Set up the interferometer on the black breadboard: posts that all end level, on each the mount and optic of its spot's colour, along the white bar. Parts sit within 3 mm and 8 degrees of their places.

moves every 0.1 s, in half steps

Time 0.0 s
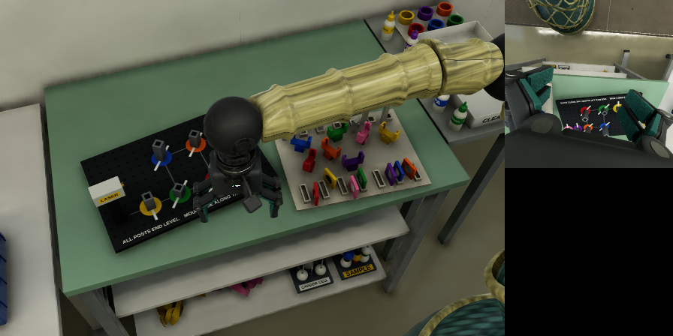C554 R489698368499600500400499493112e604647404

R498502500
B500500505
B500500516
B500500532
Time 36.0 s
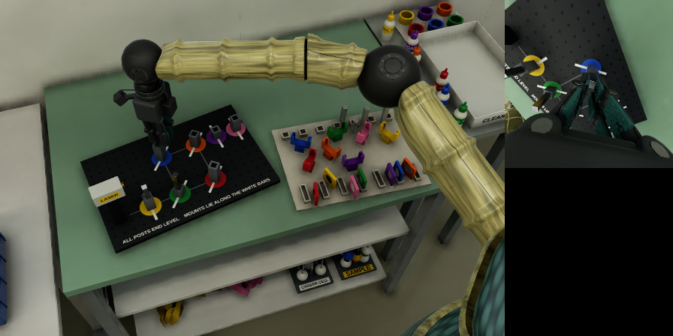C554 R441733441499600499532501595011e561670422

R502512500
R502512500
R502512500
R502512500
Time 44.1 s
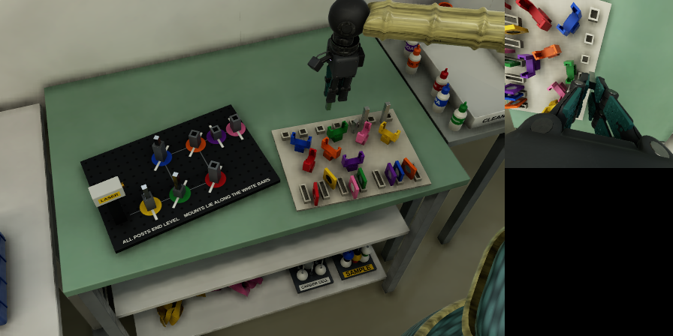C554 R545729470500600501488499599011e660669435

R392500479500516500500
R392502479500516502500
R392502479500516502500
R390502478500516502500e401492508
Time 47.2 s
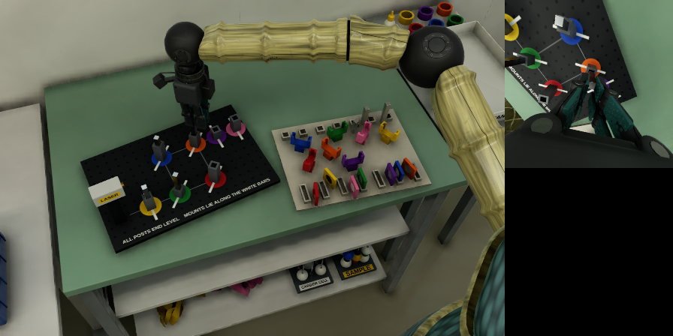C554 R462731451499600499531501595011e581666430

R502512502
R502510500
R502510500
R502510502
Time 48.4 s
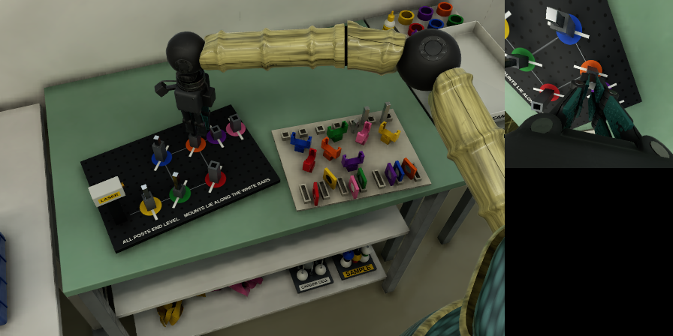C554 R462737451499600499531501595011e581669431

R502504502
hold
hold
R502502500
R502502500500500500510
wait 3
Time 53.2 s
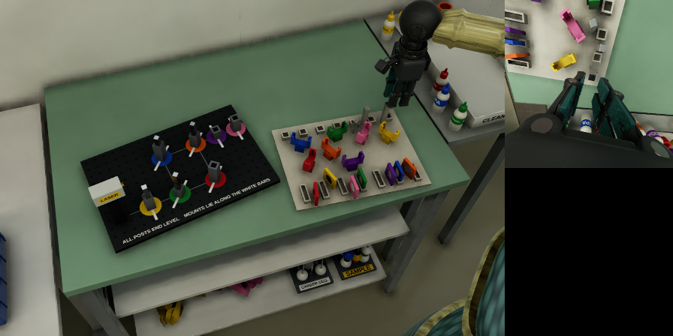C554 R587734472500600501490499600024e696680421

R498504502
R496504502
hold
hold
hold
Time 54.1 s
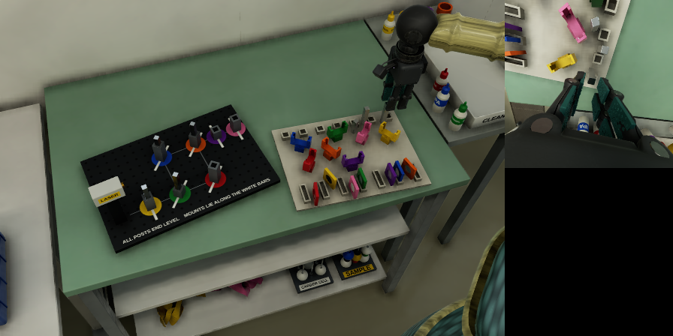C554 R586737472501600501486499599024e695680422

R500524502
R500520502
R500514502
R500510502
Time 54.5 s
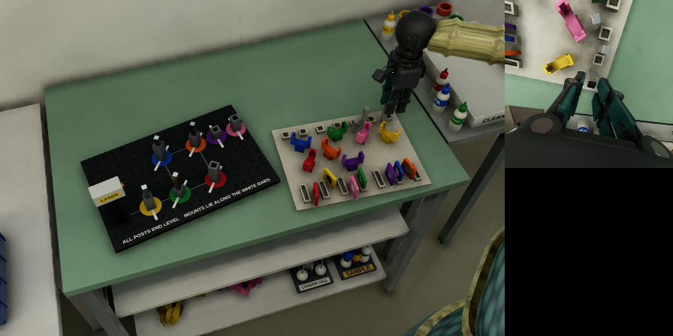C554 R586741473500600501486499599024e696682422

hold
R498504500500500500484
R498504500
hold
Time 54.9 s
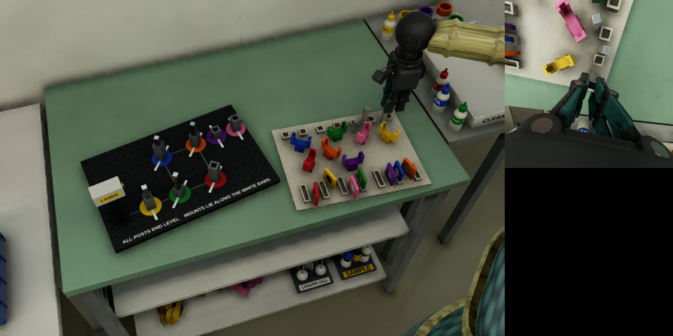C554 R586741472500600501486499599011e696682422

R500504502
hold
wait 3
R500492502
R500480502
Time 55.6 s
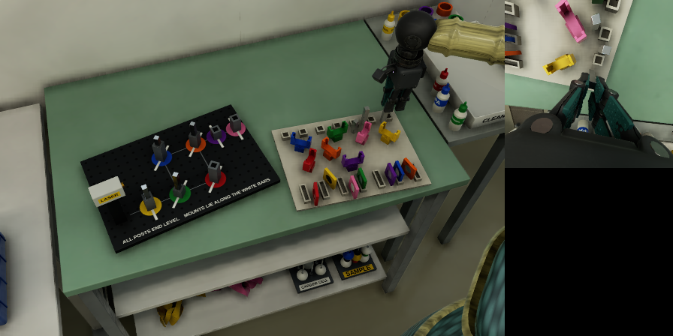C554 R586740473500600501486499599011e696682422

R500458502
R496442502e494484499
R480434500500498500500
R460434498500496500500
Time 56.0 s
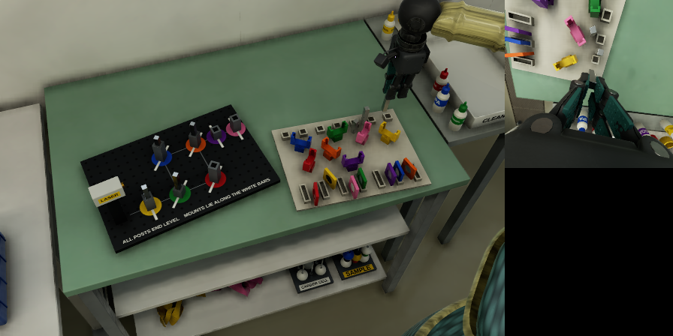C554 R584727472500600501485499599011e694678422

R432442495500494498500
R410456493500494498500
R396480491500492500500
R392494493500490502500
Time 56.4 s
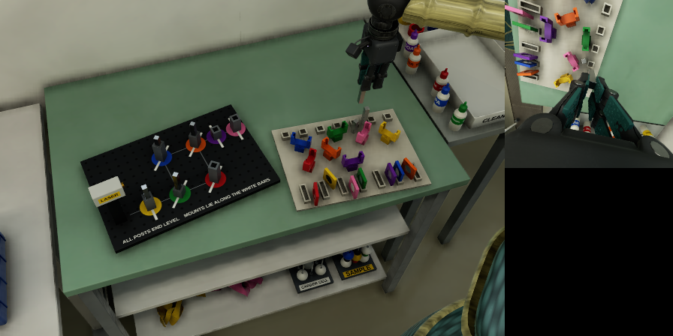C554 R564719470501600501479499598011e679669427

R390500492500490500500e408482533
R388502492500492500500
R388504490500492502500
R388504490500490502500
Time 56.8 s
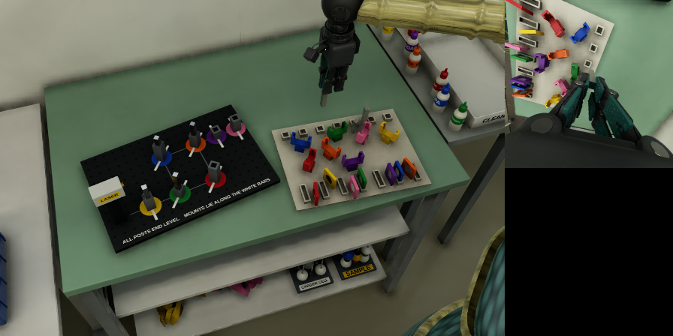C554 R540719468501600500473500596011e658665434

R388502492500490502500
R388504492500490500500
R390504490502492500500
R390502490502492502500
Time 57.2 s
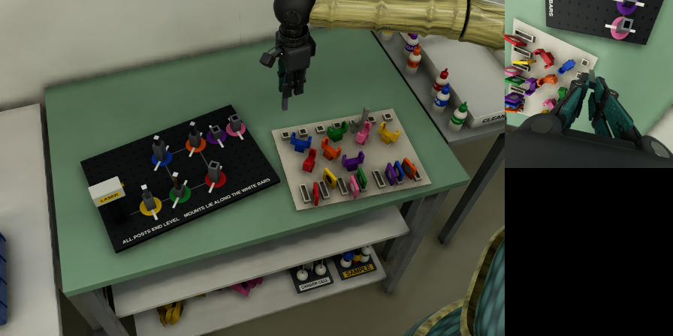C554 R516719465501600500466500594011e635662437

R392502493500490502500
R392508493500490500500
R390518492502492500500e395516501
R392530491502492502500e400522499
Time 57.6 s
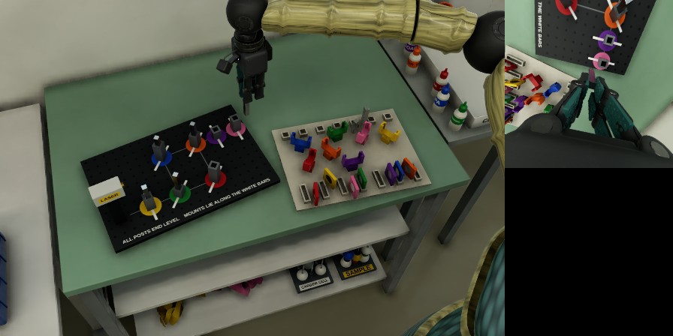C554 R492721462501600500460500592011e612663437

R404544494500492502500
R418550495500492502500
R442542498502494502500
R464528498
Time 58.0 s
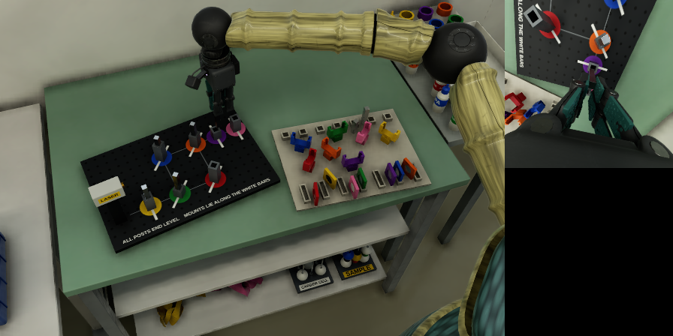C554 R476730461501600500455500589011e594668436

R486512501
R498506502
hold
hold
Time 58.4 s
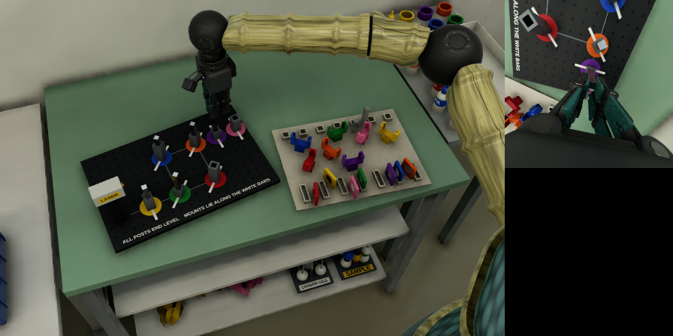C554 R474731461500600500455500589011e592669435

hold
hold
R504500502
R506500503
R506500501
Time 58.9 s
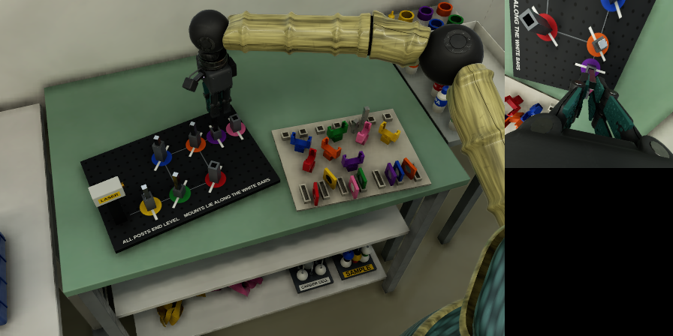C554 R475730461500600500455500589011e593669435

hold
hold
hold
R502506502
R500510502500502500500
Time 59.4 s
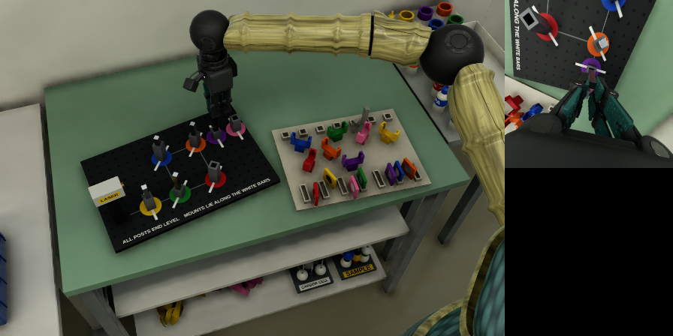C554 R475731461500600500456500590011e593669435

R500514502
R502514500
R502512500
R502512502
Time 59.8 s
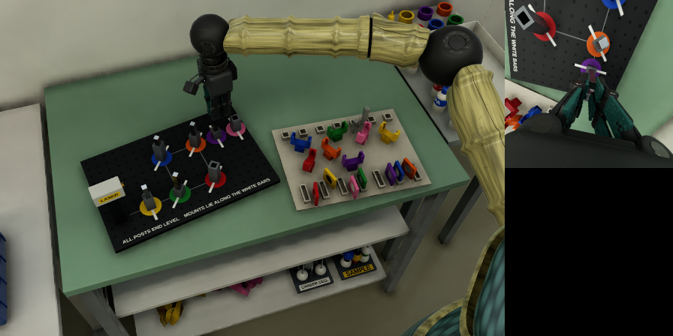C554 R475733461500600500456500590011e593670436

R502512502
R502512500
R502512500
R502512500
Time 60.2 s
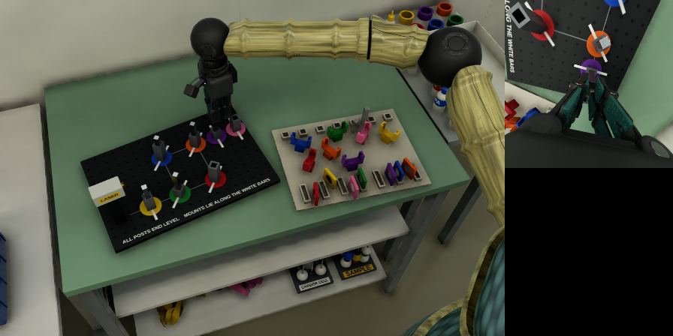C554 R475736461500600500456500590011e593671436

R502512502
R502512502
R502508500
R502504500
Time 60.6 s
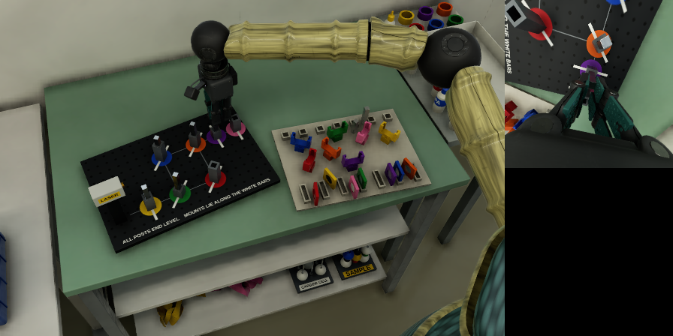C554 R475737461500600500456500590011e593672436

hold
hold
R502504502498500498510
hold
R502504500500500500500
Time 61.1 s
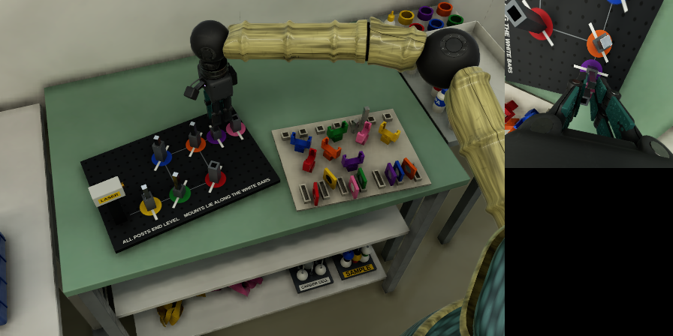C554 R475738461501600500456501590022e592672436

hold
hold
hold
hold
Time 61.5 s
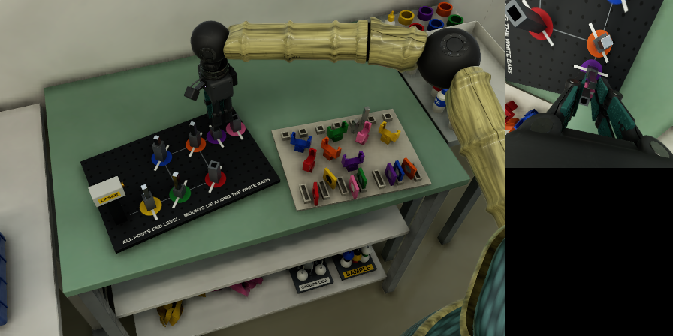C554 R475738461501600500456500590021e593672436

hold
hold
hold
hold
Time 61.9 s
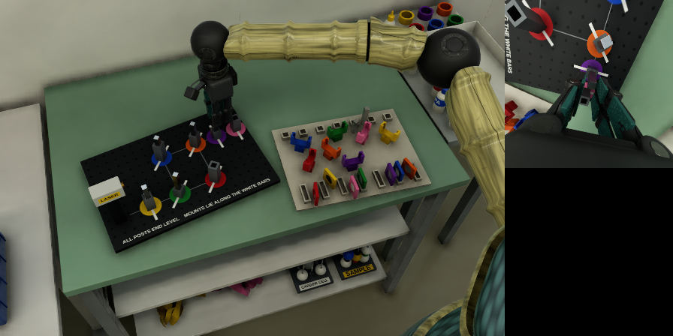C554 R475738461501600500456500590021e593672436

hold
R502492502
R502480502
R502466500
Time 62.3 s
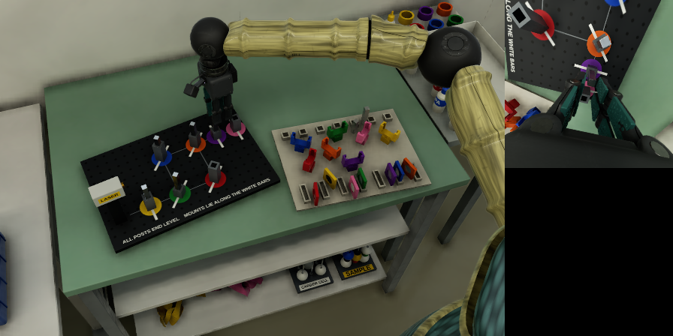C554 R475734461501600500456500590021e593671436

R504460500
R518472504500502500500
R538488506500504500503
R565498509500506500500
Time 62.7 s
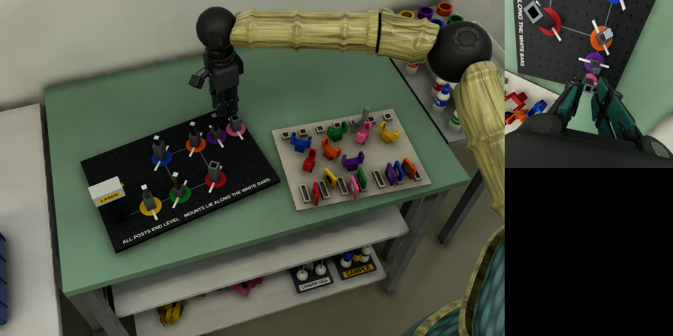C554 R480729461501600500458500591024e597668436

R588500509500506500500
R603500511500508500500
R609502511498508500500
R611502514498508500500
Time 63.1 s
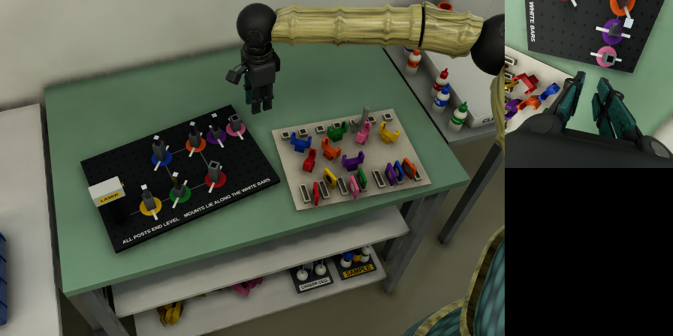C554 R502729464500600500463500593024e617666438

R611502514498508500500
R611504512500510500500
R609504511500510500500
R609502513498508498500e602514491
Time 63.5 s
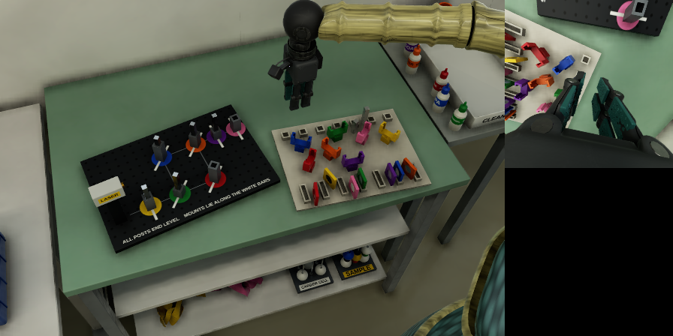C554 R526728467500600501469499595024e641666438

R609504513498508498500e600514486
R611504514498508498500e601512480
R609502513500508500500
R607510513500510500500
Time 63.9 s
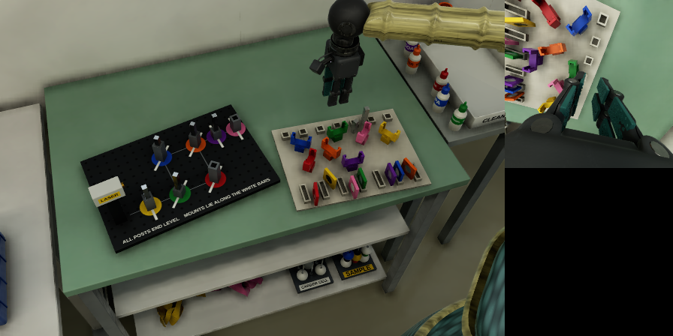C554 R550729469499600501475499597024e663669434

R605522513498510498500
R597536512498508498500
R585544511498506498500
R564540507500504500500
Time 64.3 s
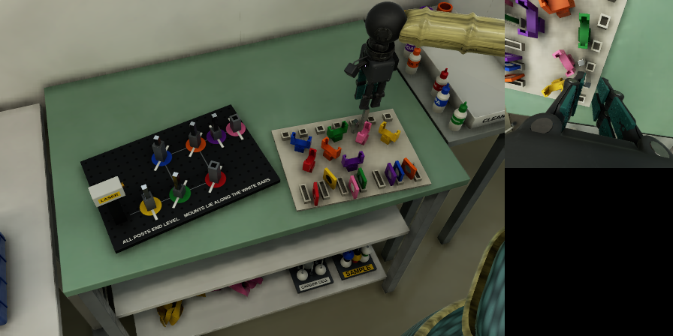C554 R570736472500600500481500598024e681675429

R538528506500502500500
R516516504
hold
hold
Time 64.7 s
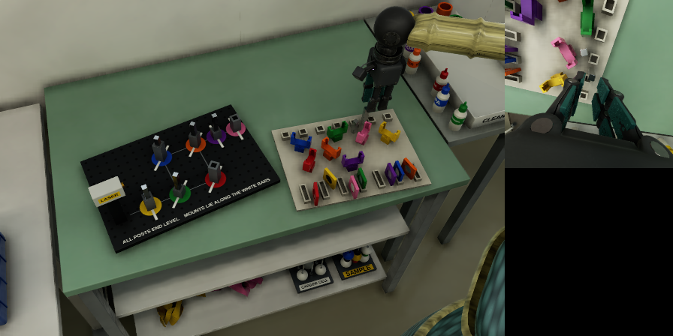C554 R574738472500600501481499598024e685677427

hold
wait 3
R496504502
hold
hold
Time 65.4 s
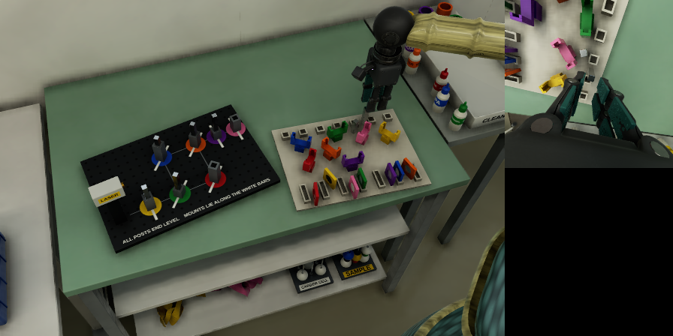C554 R573738472500600501481499598024e685677427

hold
R498512500
R498520500
R500526500
R500526502
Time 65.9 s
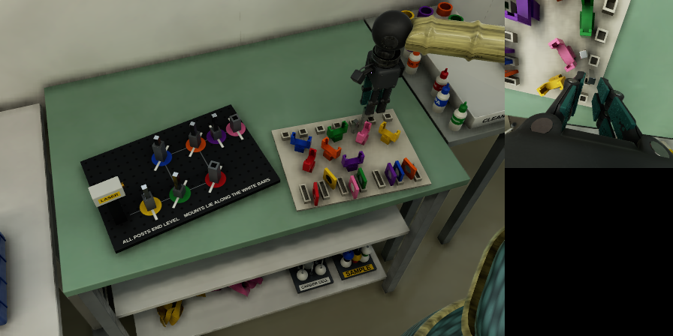C554 R573741472500600500481500598024e685678427

R500524502
R500520502e500514504
R500516502e498510504
R500512502
